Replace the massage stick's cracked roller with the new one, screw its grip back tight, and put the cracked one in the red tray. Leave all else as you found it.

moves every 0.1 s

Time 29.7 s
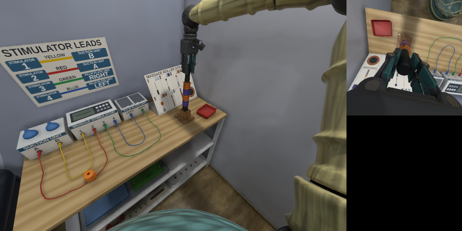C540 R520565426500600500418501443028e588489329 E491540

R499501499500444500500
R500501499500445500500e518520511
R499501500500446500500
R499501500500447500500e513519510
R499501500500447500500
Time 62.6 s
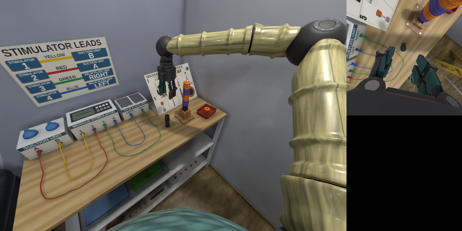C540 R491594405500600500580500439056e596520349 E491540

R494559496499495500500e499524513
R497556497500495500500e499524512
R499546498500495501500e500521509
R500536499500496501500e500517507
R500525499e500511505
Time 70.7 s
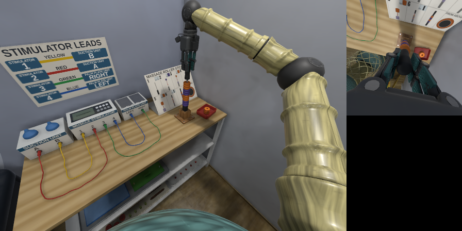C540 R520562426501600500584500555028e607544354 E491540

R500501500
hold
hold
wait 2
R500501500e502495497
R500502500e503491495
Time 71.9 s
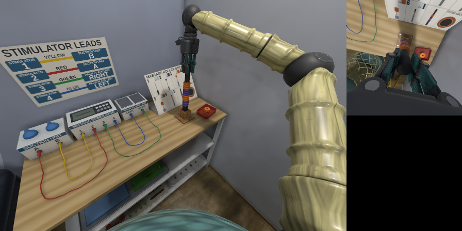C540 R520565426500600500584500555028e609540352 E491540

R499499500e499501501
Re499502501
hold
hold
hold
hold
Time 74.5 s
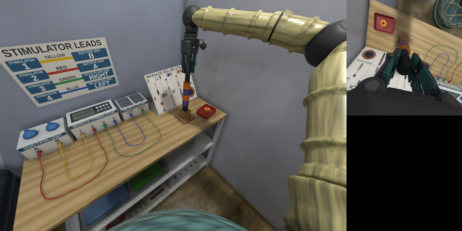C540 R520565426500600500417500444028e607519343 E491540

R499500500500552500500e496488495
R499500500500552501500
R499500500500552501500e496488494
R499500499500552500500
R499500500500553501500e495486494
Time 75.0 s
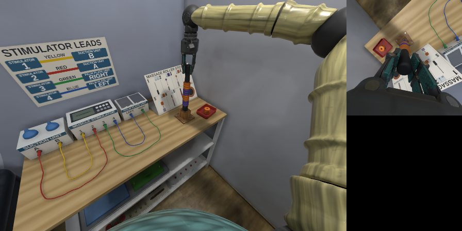C540 R520565426500600500413500549028e603509339 E491540

R499500500500553501500e495487494
R499500500500552501500e494486493
R499500500500552501500e493486493
R499500500500552500500
R500500500500552500500e491484492
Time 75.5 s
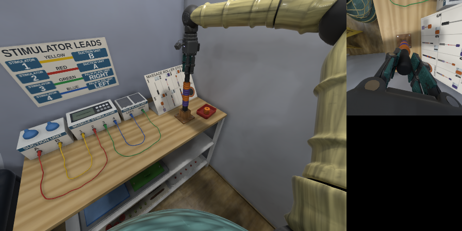C540 R520565426500600500485500599028e599502336 E491540

R500500500500550500500
R500500500500541500500e491487493
R499500500500530500500
R499500500500516500500
hold
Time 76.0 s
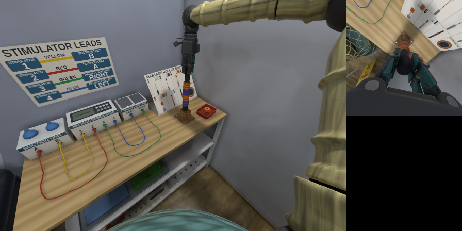C540 R520565426500600500550500587028e595496333 E491540

hold
R500500500500499500511
R500500500500497500500
R499500500500487500500e505506503
R499500500500475500500
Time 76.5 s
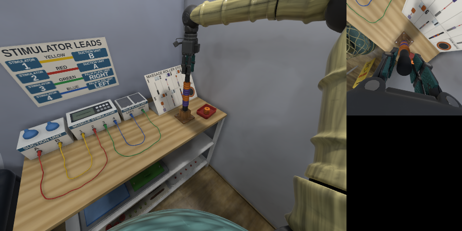C540 R520565426500600500542500591039e596497333 E491540

R500500500500462500500e510514507
R500499499500452500500
R500500500500448500500e511518509
R499500500500447499500
R499501500500448500500e509517508
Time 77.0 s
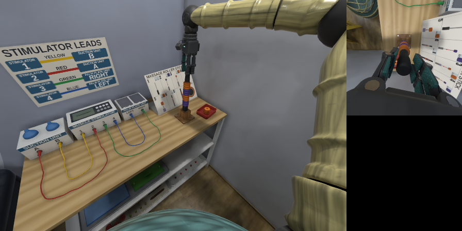C540 R520565426500600500456500590039e601505337 E491540

R500500499500448500500
R501500500500447500500e508517507
R499499500500447500500
R499501500500448500500e506515507
R499500499500448500500e506515507
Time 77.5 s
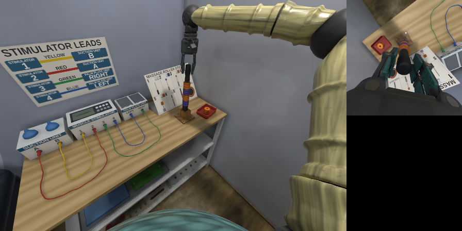C540 R520565426500600500401500510039e605514341 E491540

R500500499500448500500e505515507
R500500500500449499500
R499500500501449500500e503512505
R499500499500449500500
R500500500500450500500e503513506
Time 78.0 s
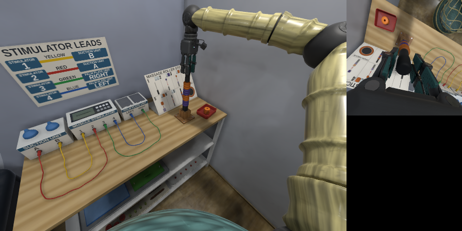C540 R520565426500600500437500422039e607521344 E491540

R499500500500450500500
R499501500500450500500e502512505
R499499500501450500500
R500500499500450500500e502511504
R500499499500450499500
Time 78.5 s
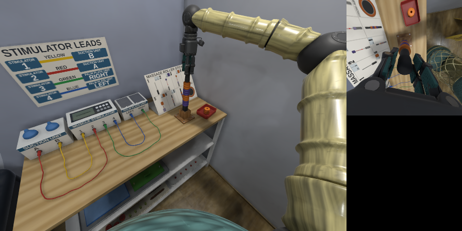C540 R520565426500600500528500404039e608527347 E491540

R500500500500449499500e501511505
R499500500500449500500
R499501500500450500500e501510504
R499500499500450500500
R500500499500450500500e501509503
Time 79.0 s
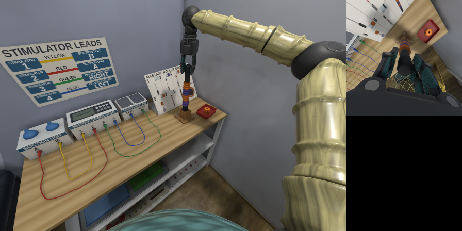C540 R520566426500600500595500470039e609532349 E491540

R500499500500450500500
R500500500500451500500e500510504
R499499500500458500500
R499500500500468500482
R499500499500482500500
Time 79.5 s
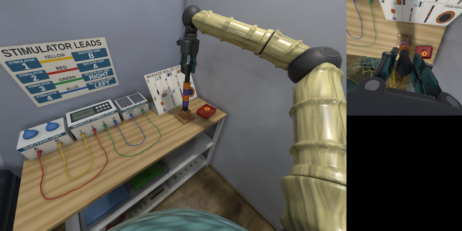C540 R520565426500600500587500550036e609536350 E491540

R499500499500496500500
R500500500500511500500e500500500
R500500500500523500500
R499500500500535500500e500497499
R499500499500545500490
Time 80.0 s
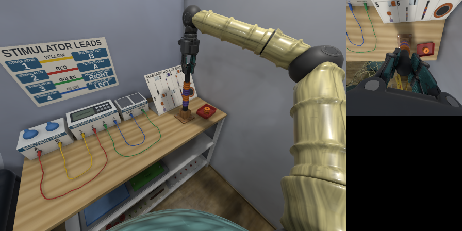C540 R520565427500600500597500524029e609535350 E491540

R499500499500549500500e500492497
R500500499500550500500
R499500500500550500500e499492497
R499500500500550500500
R499500500500550500500e499492497
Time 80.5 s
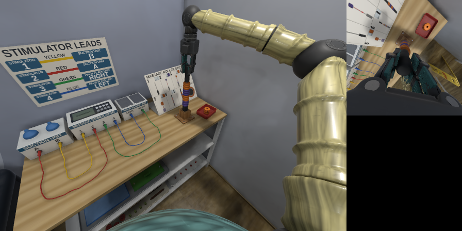C540 R520565426500600500575500434028e609530348 E491540

R500500500500550500500
R500500500500550500500e499492496
R500500500500550500500
R499500500500550500500e498491496
R499500500500550500500
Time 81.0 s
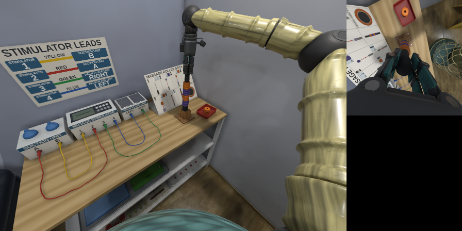C540 R520565427500600500489500401028e608525346 E491540

R499500500500551501500e498489496
R499500500500552501500
R500500499499552500500e497489496
R499500499499552500500
R499500500500553501500e497489495
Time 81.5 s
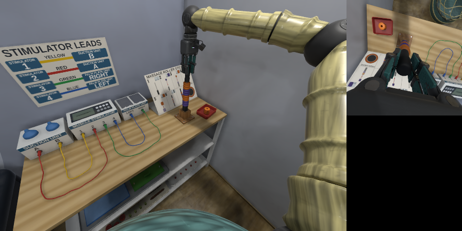C540 R520566426501600500407501464028e606517343 E491540

R499500500500553501500
R500500500500552501500e496488495
R500500500500552501500
R499500500500552501500e496488494
R499500500500552501500
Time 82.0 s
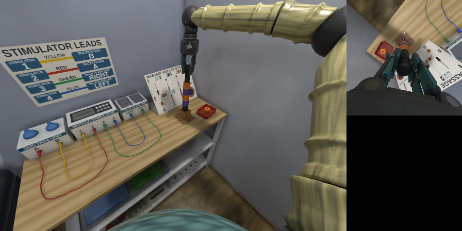C540 R520565426500600500420500560028e603509339 E491540

R500500500500552501500e495486493
R500500500500552501500e494487494
R499500500500552500500e493485492
R499500500500552500500
R500500500500552500500e491484491
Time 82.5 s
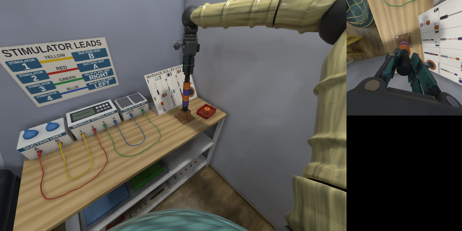C540 R520566426500600500497500600028e599502336 E491540

R500500500500550500500
R500500500500541500500e491487493
R499500499500529500500e490487493
R499499499500515500500
hold
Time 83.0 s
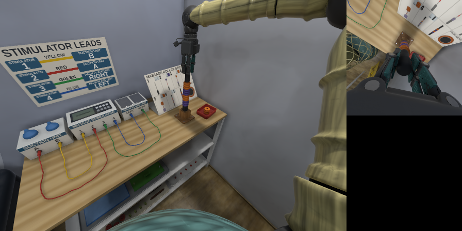C540 R520566426500600500559500580028e594495332 E491540

R500499500
hold
hold
R499499500500500500511
Re497496498
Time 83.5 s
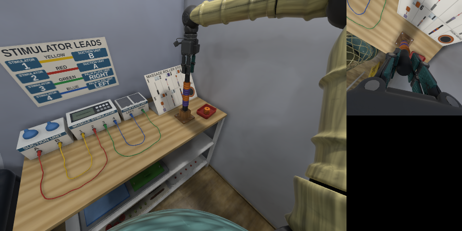C540 R520565426500600500560500580032e594495332 E491540

R500500499500497500500e494492496
R500500499500487500500e495494497
R499500500500476500500
R500500500500462500500e510512506
R500501500500450500500
